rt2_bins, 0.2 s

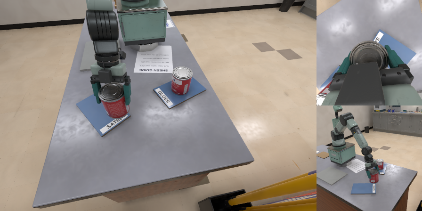R 581 -170 1063, 35 -9 -93, -26 -97 0, 89. Camera 933 -80 1449, -61 11 -79, 19 98 0

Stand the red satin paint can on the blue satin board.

0 106 98 127 127 128 115 71
